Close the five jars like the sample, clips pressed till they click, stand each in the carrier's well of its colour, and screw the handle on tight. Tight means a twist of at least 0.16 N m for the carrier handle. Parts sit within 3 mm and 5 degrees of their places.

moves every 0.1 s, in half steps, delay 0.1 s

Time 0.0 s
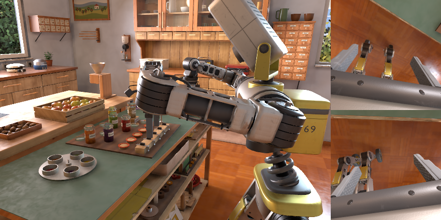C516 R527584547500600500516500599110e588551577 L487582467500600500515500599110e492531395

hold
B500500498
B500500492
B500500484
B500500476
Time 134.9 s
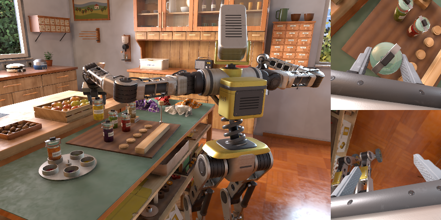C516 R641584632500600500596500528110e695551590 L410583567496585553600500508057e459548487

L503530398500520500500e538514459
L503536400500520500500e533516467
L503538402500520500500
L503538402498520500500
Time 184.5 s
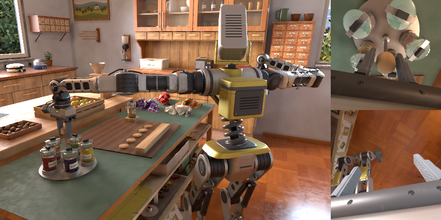C516 R641584632500600500596500528110e695551590 L391602503500600500411500546041e461541485

L500500500500398502500
L500500500500398502500
L500500500500420500500
L500500500500462500500
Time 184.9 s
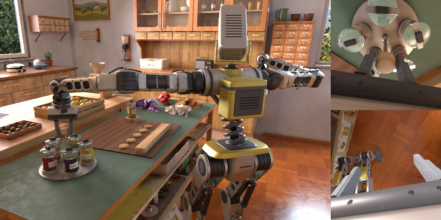C516 R641584632500600500596500528110e695551590 L391602503499600500404499470041e461540486

hold
hold
L500500500500500500479
hold
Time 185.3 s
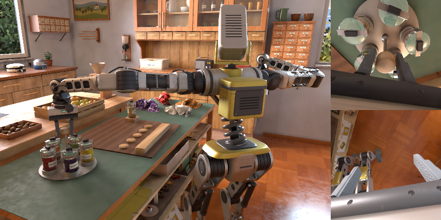C516 R641584632500600500596500528110e695551590 L391602503499600499411499455041e461539486

hold
hold
L500500500500524500500
L500500500500566500500
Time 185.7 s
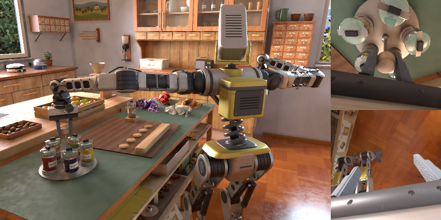C516 R641584632500600500596500528110e695551590 L391602503500600499411499455032e461539486

L500500500500594500500
L500500500500602500500
L500500500500602498500
L500500500500602498500
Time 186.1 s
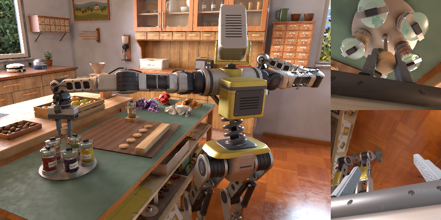C516 R641584632500600500596500528110e695551590 L391602503499600500401499515032e461540485

L500500500498602500500
L500500500498602500500
L500500498498604498500
L500500498498604498500e500512500
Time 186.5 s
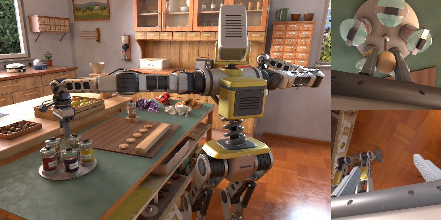C516 R641584632500600500596500528110e695551590 L391602503499600500440499580032e461541485

L500500498498602500500
L500500498498602500500
L500500498498602500500
L500500498498602500500
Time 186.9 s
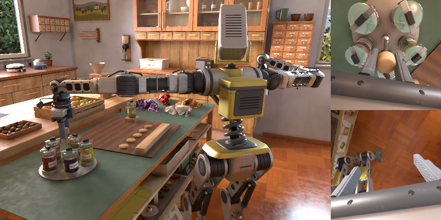C516 R641584632500600500596500528110e695551590 L391602503499600501515499599032e461543485

L500500498498602500500
L500500498498602500500
L500500498498604502500
L500500498498604502500
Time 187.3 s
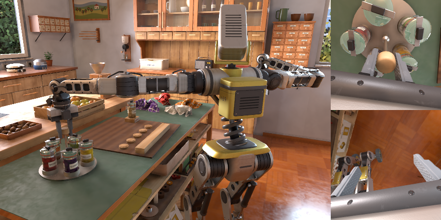C516 R641584632500600500596500528110e695551590 L391602503500600501580499560032e461544485

L498500498498602502500
L498500498498602502500
L498500498498602502500
L498500498498602502500
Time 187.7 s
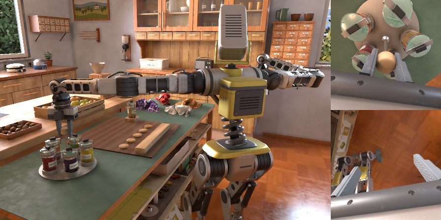C516 R641584632500600500596500528110e695551590 L391603503501600500599500485032e461544485

L498500498500602502500
L498500498500604502500
L498500498500604502500
L498498498500602502500
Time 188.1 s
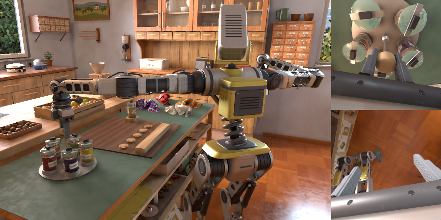C516 R641584632500600500596500528110e695551590 L392603503500600500559500420032e461544485

L498498498500578502500
L498498498500538502500
hold
hold
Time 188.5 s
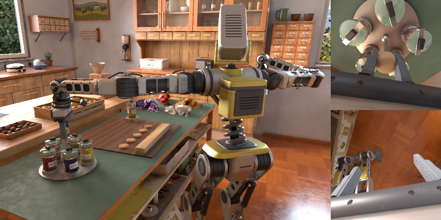C516 R641584632500600500596500528110e695551590 L392603503500600500508500400032e461544485

L498498500500498502514
L498498500500498502509
hold
L500500500500500500500
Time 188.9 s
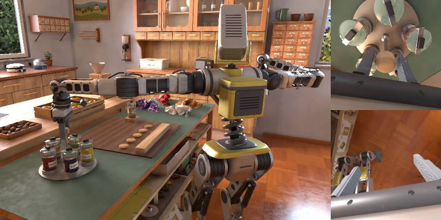C516 R641584632500600500596500528110e695551590 L391602503500600500508500400041e461544485

L500500500500492500500
L500500500500456500500
L500500502500418500500e500508500
L500500502502402500500
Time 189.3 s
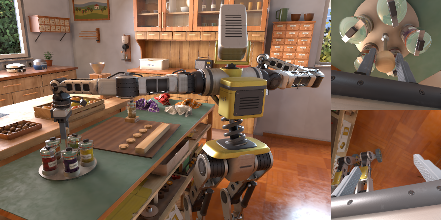C516 R641584632500600500596500528110e695551590 L391602503500600499522500402041e461544485

L500502500502398500500
L500500498500396500500
L500500500500398500500
L500500500500398500500
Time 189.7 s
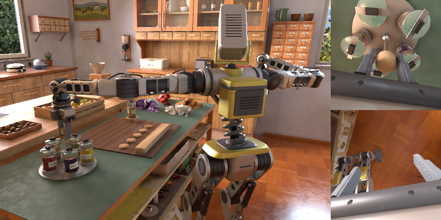C516 R641584632500600500596500528110e695551590 L391602503500600500584500446041e461545485

L500500500500398500500
L500500500500398500500
L500500500500398500500
L500500500500398500500
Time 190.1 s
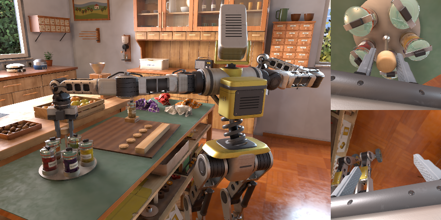C516 R641584632500600500596500528110e695551590 L391602503500600500598500520041e461544485

L500500502500398500500
L500500502500398500500
L500500500500398500500
L500500500500396502500
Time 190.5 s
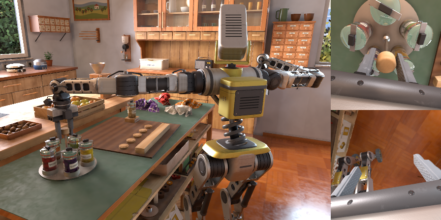C516 R641584632500600500596500528110e695551590 L391602503500600499547501588041e461543485

L500500500502396502500
L500500500502398500500
L500500498500398500500
L500500500500398500500
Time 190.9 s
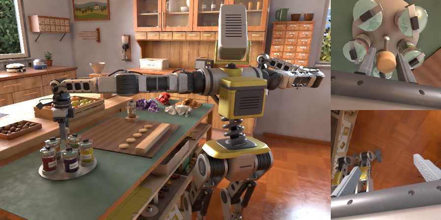C516 R641584632500600500596500528110e695551590 L391602503500600500479500598041e461542485

L500498500502398500500
L500500500500398500500e498502502
L500500500500398500500
L500500502500398502500
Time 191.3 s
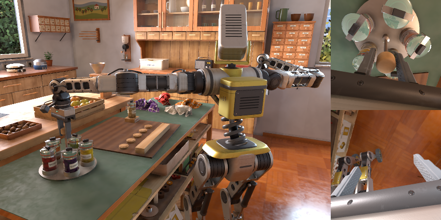C516 R641584632500600500596500528110e695551590 L391602503500600500416500555041e461541485

L500500500500398502500
L500500500502398500500
L500500498502404500500
L500500500500440500500
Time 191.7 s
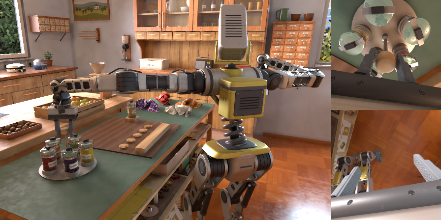C516 R641584632500600500596500528110e695551590 L391602503500600500402500480041e461540485

hold
hold
L500500500500500500479
hold
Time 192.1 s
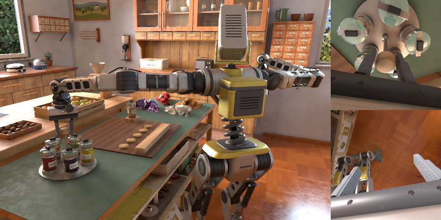C516 R641584632500600500596500528110e695551590 L391602503500600500411500455041e461540486

hold
hold
L500500498500508500500
L500500498500544500500
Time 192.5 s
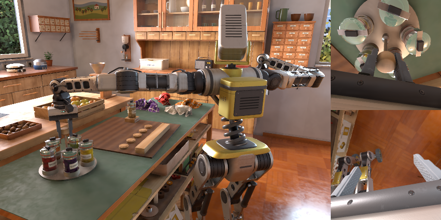C516 R641584632500600500596500528110e695551590 L391602503500600500410500455032e461540486

L500500500500582500500
L500500500500600500500
L500500500500602500500
L500500498498602500500
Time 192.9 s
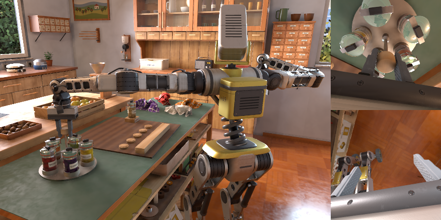C516 R641584632500600500596500528110e695551590 L391602503500600500400500506032e461540485

L500500498498602500500
L500500498500602500500
L500500500498602500500
L500500500498604500500
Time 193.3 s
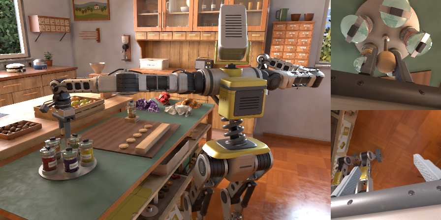C516 R641584632500600500596500528110e695551590 L391602503499600500433500574032e461541485

L500500498498604500500
L500500498498602500500
L500500498498602500500
L500500498498602500500
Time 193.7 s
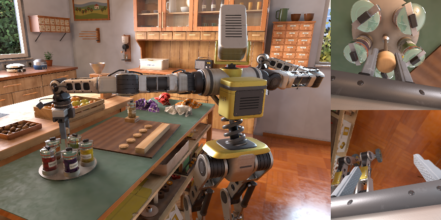C516 R641584632500600500596500528110e695551590 L391602503499600500505500600032e461542485

L500500498498602500500
L500500498498602500500e498512500
L500500498498602500500
L500500498498604500500
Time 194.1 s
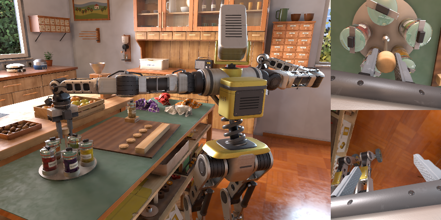C516 R641584632500600500596500528110e695551590 L391603503500600501574500567032e461544485

L500500498498604502500
L500498498498602502500
L498498498498602502500
L498498498498602502500
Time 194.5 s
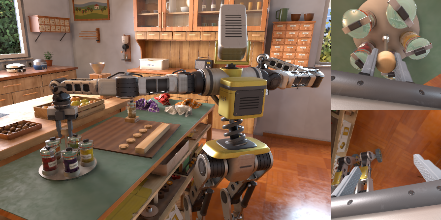C516 R641584632500600500596500528110e695551590 L391603503500600500600500495032e461544485

L498498498500602502500
L500498498500602500500
L500498498500602500500
L500498498500604500500
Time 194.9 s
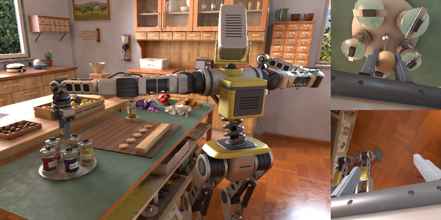C516 R641584632500600500596500528110e695551590 L391603503500600500567500426032e461545485

L500498498500596500500
L500498498500558500500
L500498498500520500500
hold
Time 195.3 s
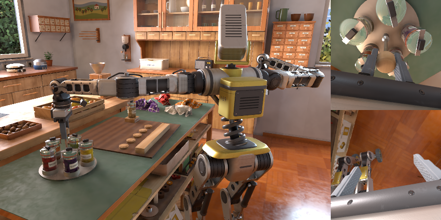C516 R641584632500600500596500528110e695551590 L391603503500600500509500400032e461545485

hold
L500498500500498500514
L500498500500498500509
hold
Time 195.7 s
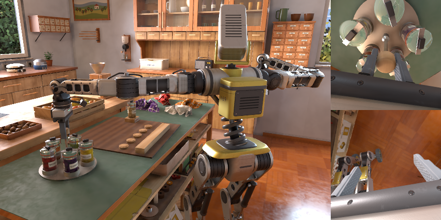C516 R641584632500600500596500528110e695551590 L391603503500600500508500400034e461545485

L500500500500500500500
L500500500500494500500
L500500500500456500500
L500500502500418500500
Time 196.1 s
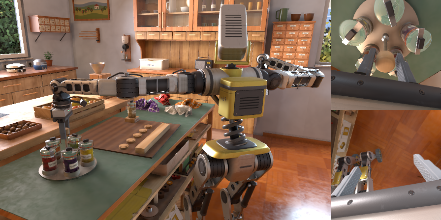C516 R641584632500600500596500528110e695551590 L391602503500600500510500400041e461545485

L500500502500400500500
L500500500500398500500
L500500500500398500500e500504500
L498500500500398502500
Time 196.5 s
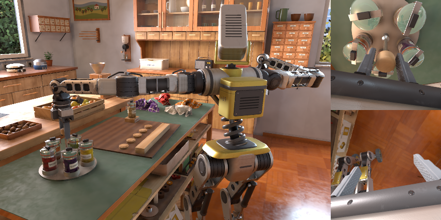C516 R641584632500600500596500528110e695551590 L391602503500600500578500437041e461544485

L500500500500398500500
L500500500500398500500
L500500502500398500500
L500500500502398500500
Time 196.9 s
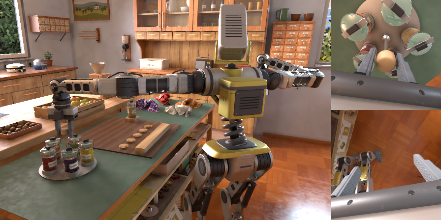C516 R641584632500600500596500528110e695551590 L391602503500600499600500501041e461544485

L500500500502396502500
L500500500500396500500
L500500500500398500500
L500500500500398500500
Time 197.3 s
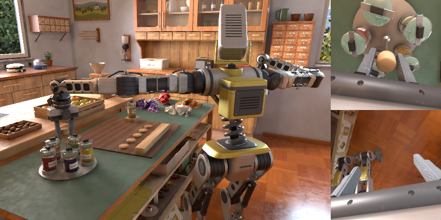C516 R641584632500600500596500528110e695551590 L391602503500600500570500572041e461543485

L500500500500398500500
L500500500500398500500
L500500500500398500500e500504500
L500500500502398500500
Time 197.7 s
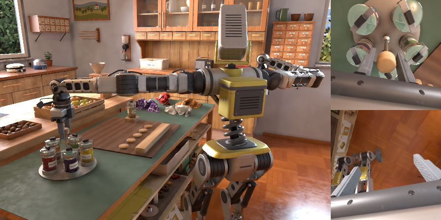C516 R641584632500600500596500528110e695551590 L391603503500600499499501600041e461542485

L500500500500398500500
L500500498500398500500
L500500500500398502500
L500500500500398502500
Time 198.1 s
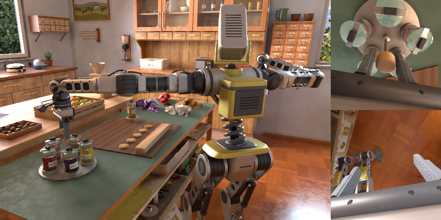C516 R641584632500600500596500528110e695551590 L391602503500600500429500570041e461542485

L500500502502398500500
L500500500502398500500
L500500500500398500500
L500498500500404500500
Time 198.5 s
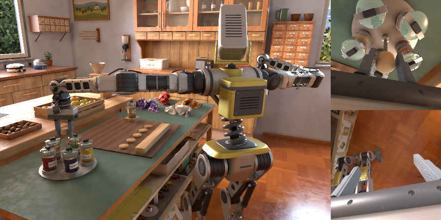C516 R641584632500600500596500528110e695551590 L391603503500600500400500500041e461541485

L500500500500440500500
hold
L500500500500498500500
L500500500500500500479
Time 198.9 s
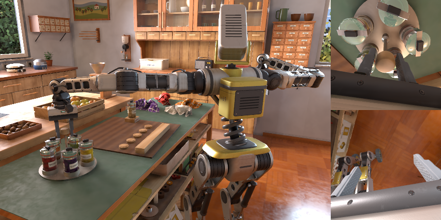C516 R641584632500600500596500528110e695551590 L391602503500600500411500455041e461540486

hold
hold
hold
L500500500500508500500
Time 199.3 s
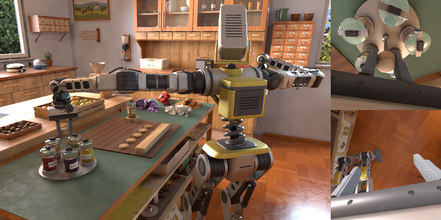C516 R641584632500600500596500528110e695551590 L391602503500600500411500455032e461540486

L500500500500544500500
L500500500500582500500
L500500500500598500500
L500500500500602500500
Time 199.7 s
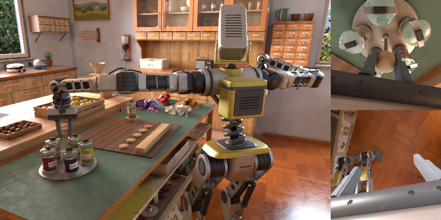C516 R641584632500600500596500528110e695551590 L391602503500600500400500495032e461540485

L500500500500604500500
L500500500500602500500
L500500500500602500500
L500500500500604500500
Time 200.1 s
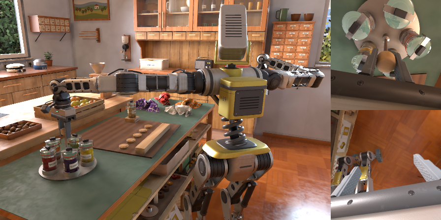C516 R641584632500600500596500528110e695551590 L391602503500600500426500567032e461541485

L500500500498604500500
L500500500498602500500
L500500498500602500500
L500500498500602500500
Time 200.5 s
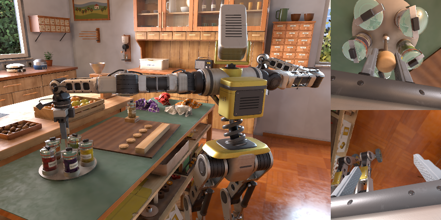C516 R641584632500600500596500528110e695551590 L391603503500600500496500600032e461542485

L500500498498602500500
L500500498498602500500e502508498
L500500498498602500500
L500500498498602500500
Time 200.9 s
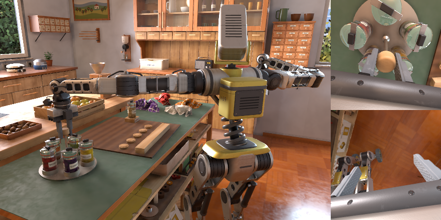C516 R641584632500600500596500528110e695551590 L391603503500600500567500574032e461543485

L500498498498602500500
L500498498498604500500
L500498498500604500500
L500498498500602500500
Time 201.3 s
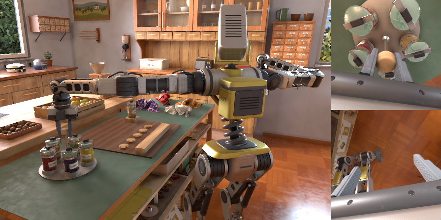C516 R641584632500600500596500528110e695551590 L391603503500600500600500504032e461544485

L500498498500602500500
L500498498500602500500
L498498498500602500500
L498498498500602500500
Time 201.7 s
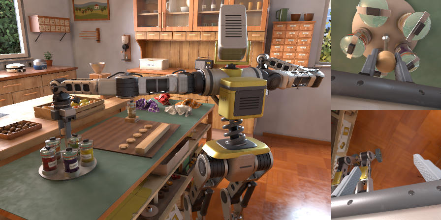C516 R641584632500600500596500528110e695551590 L391603503500600500574500433032e461544485

L500498498500602500500
L498498498500596500500
L498498498500560500500
hold
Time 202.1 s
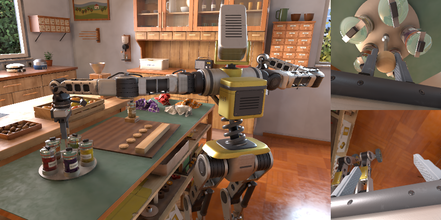C516 R641584632500600500596500528110e695551590 L391603503500600500511500401032e461545485

hold
hold
L498498498500500502514
L498498498500500502509
hold
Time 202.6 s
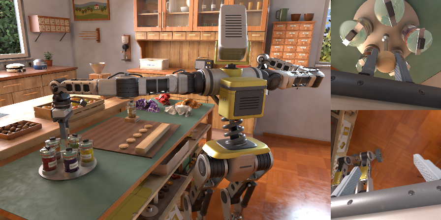C516 R641584632500600500596500528110e695551590 L391602503499600500507500400046e461545484

L500500502
L500500502500476500500
L500500502500434500500
L500500502500406500500e500506500
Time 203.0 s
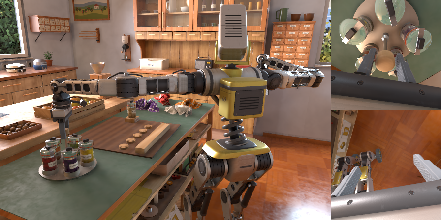C516 R641584632500600500596500528110e695551590 L391602503499600500515500401041e461544485

L500500500500398500500
L500500500500398500500
L502500500500398500500
L500500500500398500500
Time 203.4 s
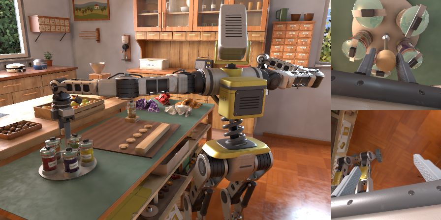C516 R641584632500600500596500528110e695551590 L391602503499600500578500438041e461545485

L500500500500398500500
L500500500502398500500
L500500500502398500500
L500500500500398500500
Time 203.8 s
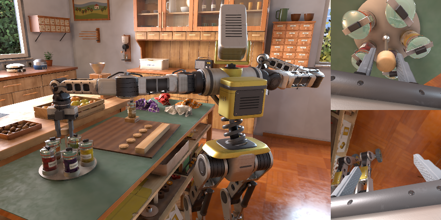C516 R641584632500600500596500528110e695551590 L391602503500600500599500511041e461544485

L500500500500398500500
L500500500500398500500
L500500500500396500500
L500500500500396500500
